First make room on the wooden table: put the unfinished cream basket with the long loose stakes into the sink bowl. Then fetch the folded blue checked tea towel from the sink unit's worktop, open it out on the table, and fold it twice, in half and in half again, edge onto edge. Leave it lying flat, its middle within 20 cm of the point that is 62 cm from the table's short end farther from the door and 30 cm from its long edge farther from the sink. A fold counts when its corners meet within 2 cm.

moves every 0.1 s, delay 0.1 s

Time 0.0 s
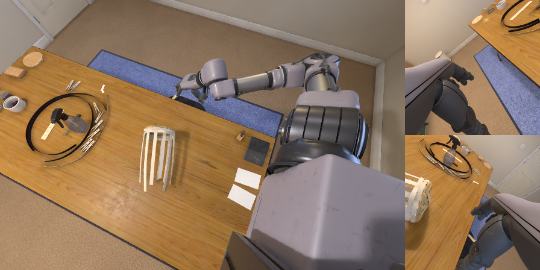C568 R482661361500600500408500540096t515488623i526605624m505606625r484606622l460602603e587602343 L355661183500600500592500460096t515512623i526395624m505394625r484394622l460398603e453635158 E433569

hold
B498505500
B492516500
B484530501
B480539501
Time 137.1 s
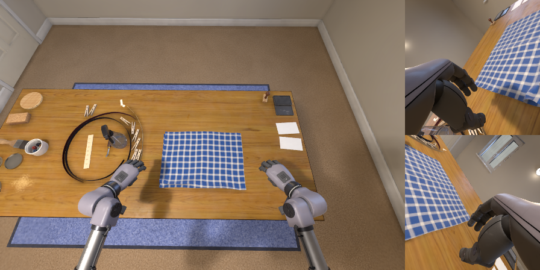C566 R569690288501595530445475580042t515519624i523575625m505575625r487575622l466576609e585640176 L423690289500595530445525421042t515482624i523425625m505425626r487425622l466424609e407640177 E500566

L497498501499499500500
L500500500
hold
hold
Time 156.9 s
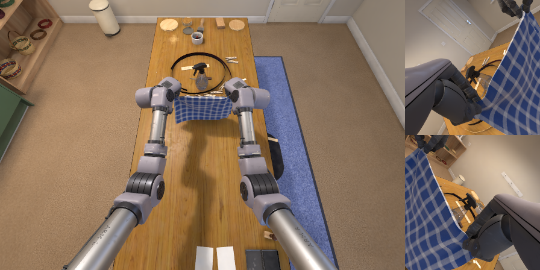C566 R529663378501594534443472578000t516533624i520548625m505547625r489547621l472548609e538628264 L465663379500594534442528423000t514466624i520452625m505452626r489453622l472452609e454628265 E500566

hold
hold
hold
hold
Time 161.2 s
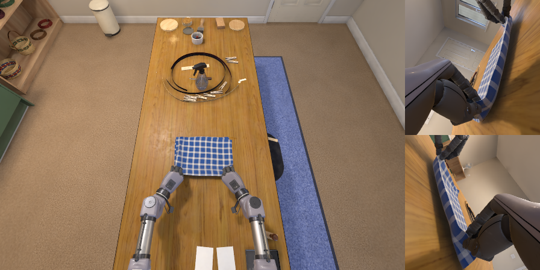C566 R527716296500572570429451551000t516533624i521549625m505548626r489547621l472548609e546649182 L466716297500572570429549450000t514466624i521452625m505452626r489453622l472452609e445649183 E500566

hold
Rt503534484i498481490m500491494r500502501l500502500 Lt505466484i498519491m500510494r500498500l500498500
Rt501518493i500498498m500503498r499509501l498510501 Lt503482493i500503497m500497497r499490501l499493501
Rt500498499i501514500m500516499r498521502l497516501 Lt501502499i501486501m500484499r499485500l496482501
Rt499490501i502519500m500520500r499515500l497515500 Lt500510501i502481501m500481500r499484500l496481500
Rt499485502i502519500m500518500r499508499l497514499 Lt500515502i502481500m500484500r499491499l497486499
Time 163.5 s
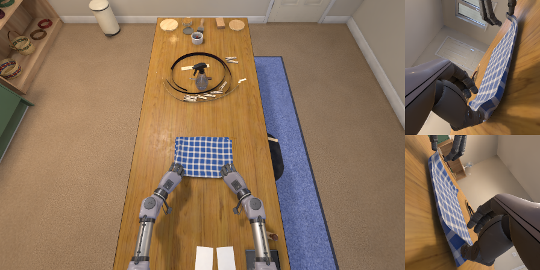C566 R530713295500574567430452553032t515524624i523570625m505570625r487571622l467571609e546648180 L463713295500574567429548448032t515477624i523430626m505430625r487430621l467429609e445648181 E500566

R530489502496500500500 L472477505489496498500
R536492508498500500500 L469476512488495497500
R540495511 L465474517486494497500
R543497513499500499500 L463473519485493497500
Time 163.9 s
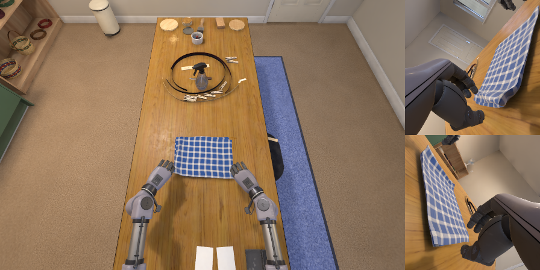C566 R540709295500578563431455556032t515524624i523570625m505571625r487571622l467571609e556648179 L454705296501582557433542439032t515477624i523430626m505430625r487430621l467429609e442648180 E500566

R543498513 L463474519485492497500
R539498512 L466476517487493497500
R535498510 L469478515488494498500
R527499507 L478485511491496498500
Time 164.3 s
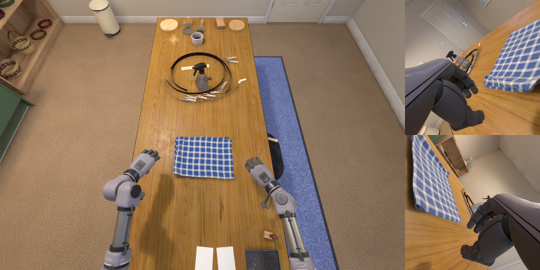C566 R561707301500579562430456557032t515524624i523570625m505571625r487571622l467571609e575646184 L436693304500594535443529424032t515477624i523430626m505430625r487430621l467429609e428650189 E500566

R517499505 L486490508494497499500
R508500502 L493496503
hold
hold
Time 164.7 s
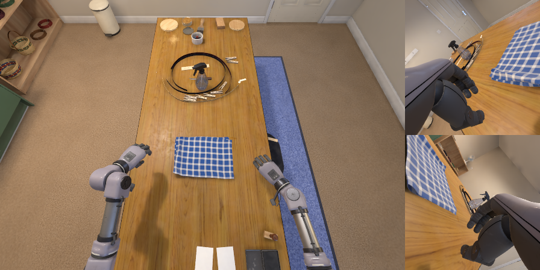C566 R569707303501579562430456557032t515524624i523570625m505571625r487571622l467571609e583644187 L429688307500597526447522418032t515477624i523430626m505430625r487430621l467429609e420649196 E500566

R499500499499499500500
hold
hold
B501500500
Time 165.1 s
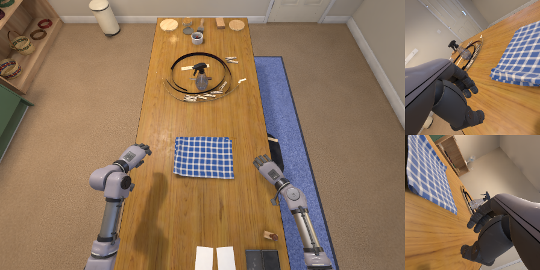C566 R569707303500579561430457556032t515524624i523570625m505571625r487571622l467571609e583644187 L429688307500597526447522418032t515477624i523430626m505430625r487430621l467429609e420649196 E500566

B509500500
R500500501 B523500500
B534500500
B533500500
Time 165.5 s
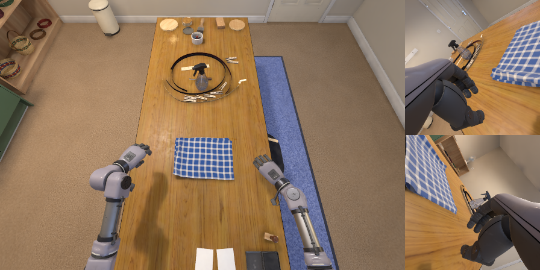C566 R569707302500579561430457557032t515524624i523570625m505571625r487571622l467571609e583644190 L429689306500597526447522418032t515477624i523430626m505430625r487430621l467429609e420649198 E500566

B521500500
hold
hold
hold
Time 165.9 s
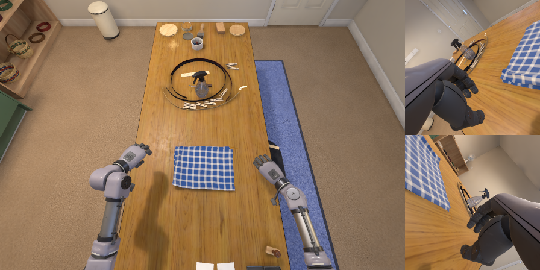C566 R569707303500579561430457556032t515524624i523570625m505571625r487571622l467571609e583644188 L429688307500597526447522418032t515477624i523430626m505430625r487430621l467429609e420649196 E500566

hold
hold
hold
R497500503499500500500 L502502502499502500500t500501500i500498500m500498500r500498500l500498500
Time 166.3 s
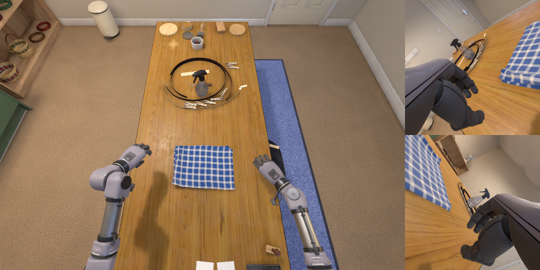C566 R569707303500579561430457556032t515524624i523570625m505571625r487571622l467571609e583644188 L429688307500597526447522418032t515477624i523430626m505430625r487430621l467429609e420649196 E500566

R492501507497499500500 L505504504499505501500t500505500i501494500m500495500r500495500l499495500
R485501512494498501500 L508507507498509502500t500508500i501491500m500492500r499492500l498492500
R481502515492497501500 L512510509496513503500t500511500i501490500m500490500r499490500l498490500
R477502519492497501500 L515511512495515503500t500509500i501492500m500491500r499491500l499494500
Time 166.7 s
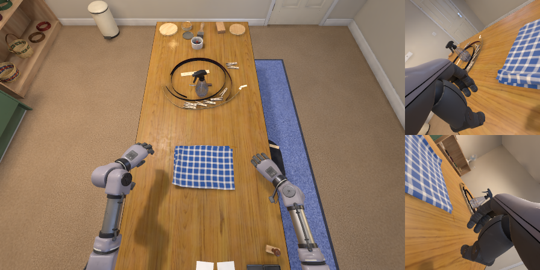C566 R565708306499582557429459557032t515524624i523570625m505571625r487571622l467571609e579646191 L431690308501597524440520422042t515481624i523424626m505425625r487425621l466424610e421650199 E500566

R474503522491497501500 L517513513495517503500t500506500l499495500
R474503522490496501500 L516513513495517503500
R474502521490496501500 L516513512495517503500
R474502521490496501500 L517513512495517503500
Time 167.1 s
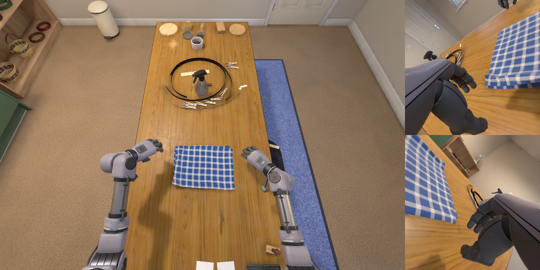C566 R554709314494589545427466559032t515524624i523570625m505571625r487571622l467571609e567651203 L438696314501599517422511439059t515490624i524417626m505416625r486416621l464415610e427651213 E500566

R473503522489496501500 L517514513495518504500
R474502522490497500500 L516513513495517503500
R474502521491497501500 L516514512495517503500
R473503521490496501500 L516514512495517504500
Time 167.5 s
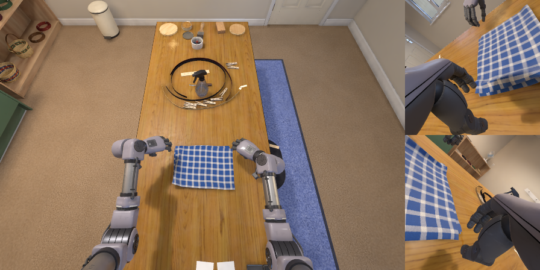C566 R543711323491595530424474559032t515524624i523570625m505571625r487571622l467571609e556651219 L446702319499600509408503461059t515490624i524416626m505416625r486416621l464415610e434649229 E500566

R474503523490496501500 L518513513495517504500
R476502522491497501500 L516511513495515503500
R479503517492497501500 L514511510496514503500
R484502512494498501500 L510508507497510502500
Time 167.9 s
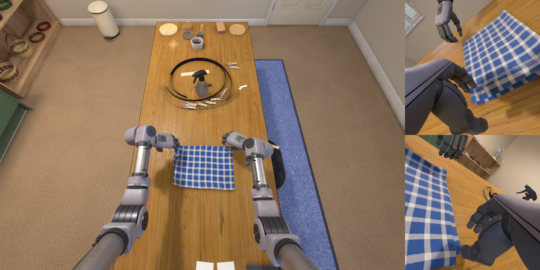C566 R531712332488598516421481558032t515524624i523570625m505571625r487571622l467571609e549647236 L452708324495600502401496486059t515490624i524416626m505416625r486416621l464415610e441643245 E500566

R491500508496499500500 L506505505498506501500
R495500503 L503503501499503501500
hold
R500500499
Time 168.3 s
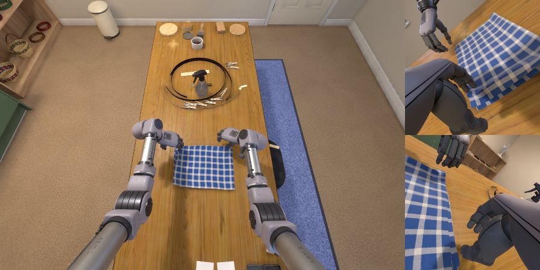C566 R526713336487599509420485557032t515524624i523570625m505571625r487571622l467571609e546643244 L456711326493600500400493497059t515490624i524416626m505416625r486416621l464415610e444638253 E500566

hold
hold
hold
R500501501
R501501501
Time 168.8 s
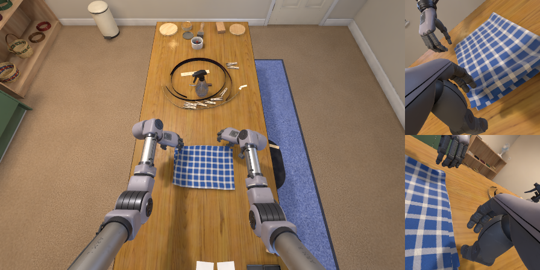C566 R526713336487599509420484557032t515524624i523570625m505571625r487571622l467571609e546643244 L456711326493600500400493497059t515490624i524416626m505416625r486416621l464415610e444639253 E500566

hold
hold
hold
R500503500 L500503500
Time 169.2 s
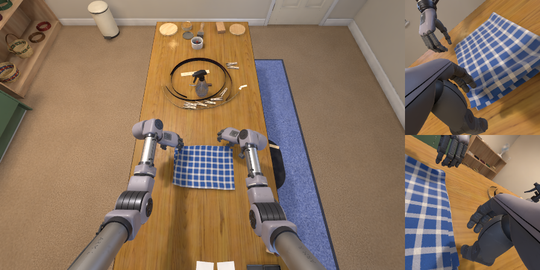C566 R526713336487599509420484557032t515524624i523570625m505571625r487571622l467571609e546643244 L456711326493600500400493497059t515490624i524416626m505416625r486416621l464415610e444639253 E500566

R500506500 L501507499
R500509501 L502511499
R500511502 L502513499
R500513502 L502514499
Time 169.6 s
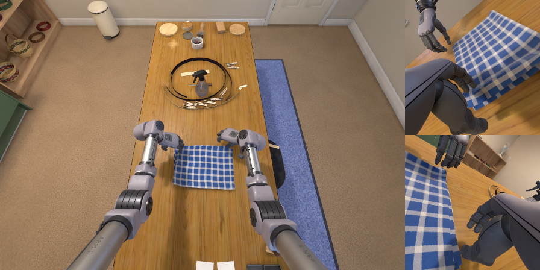C566 R526716336487599509420485557032t515524624i523570625m505571625r487571622l467571609e547642245 L456715326493600500400493497059t515490624i524416626m505416625r486416621l464415610e444638254 E500566

R499512502 L502514499
R500510501 L501511498
R500507501 L501508499
L500505500
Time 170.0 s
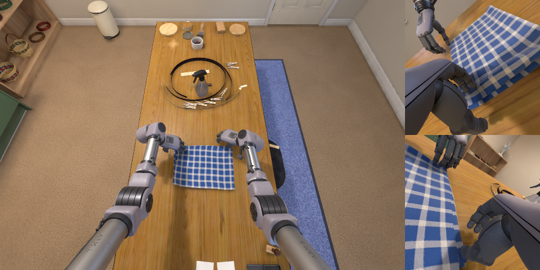C566 R526721337487599509420484557032t515524624i523570625m505571625r487571622l467571609e547640249 L457720325493600500400493497059t515490624i524416626m505416625r486416621l464415610e444637256 E500566

R500501500
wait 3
Rt500499501
hold
R500501500
R500502499t499499500 L499501500
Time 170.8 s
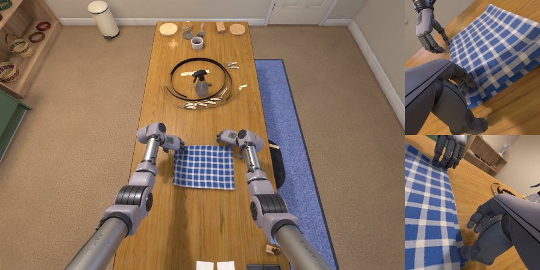C566 R526721337487599509420484557032t515524624i523570625m505571625r487571622l467571609e547640250 L457721325493600500400493497059t515490624i524416626m505416625r486416621l464415610e444636257 E500566

L498501500
L494501500
R500501500 L492501499
L491501499
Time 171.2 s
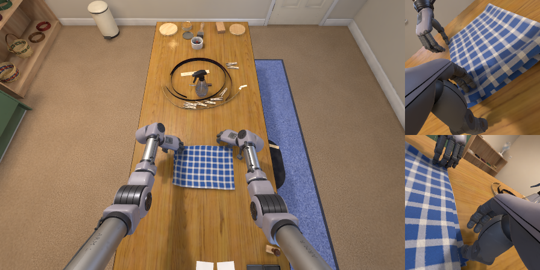C566 R526721337487599509420485557032t515524624i523570625m505571625r487571622l467571609e547640250 L455721325493600500400493497059t515490624i524416626m505415625r486416621l464415610e443636257 E500566

L492502499
L492501500
L493500500
Rt499498500 Lm500502500
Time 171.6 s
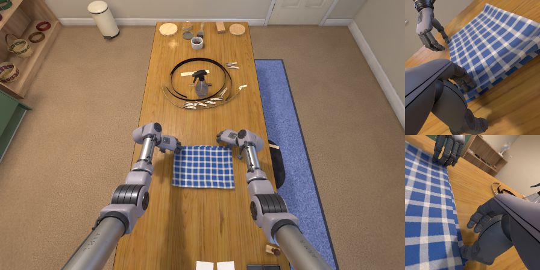C566 R526721337487599509420485557032t515524624i523570625m505571625r487571622l467571609e547640250 L452721325493600500400493497060t515490624i524416626m505414625r486415621l464415610e441636257 E500566

hold
Lm500503500
Rt499498501
L500499500
L499494500
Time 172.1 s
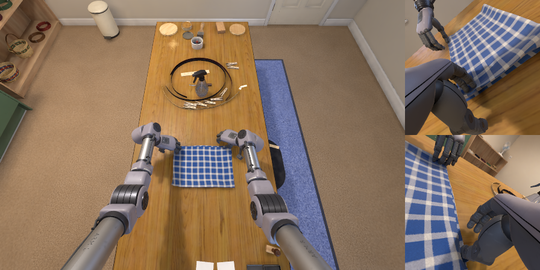C566 R526721337487599509420485557032t515524624i523570625m505571625r487571622l467571609e547640250 L451721325493600500400493497060t515491624i524416626m505416625r486415621l464415610e441636257 E500566

R500501499 L498489499
R501501498 L497486498m500499500
R502501497 L496485498
R503501497 L495487497
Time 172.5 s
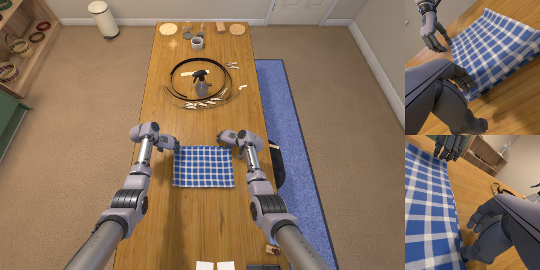C566 R526721337487599509420485557032t514524625i523570625m505571625r487571622l467571609e547640250 L450716325493600500400493497059t515491624i524416626m505417625r486415621l464415610e440638254 E500566

R503501497t500497500 L494489497
R503501496 L494489496
R502501496 L494490496
R502501497t501497500 L495492496
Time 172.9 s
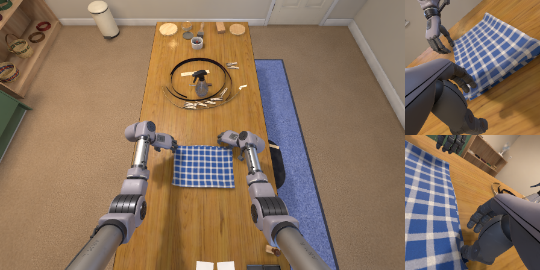C566 R527721335487599509420485557032t514524624i523570625m505571625r487571622l467571609e548641248 L448711323493600500400493497059t515491624i524416626m505416625r486415621l464415610e439640250 E500566

R502501497 L496494498
hold
hold
hold
R500496501 L500497493
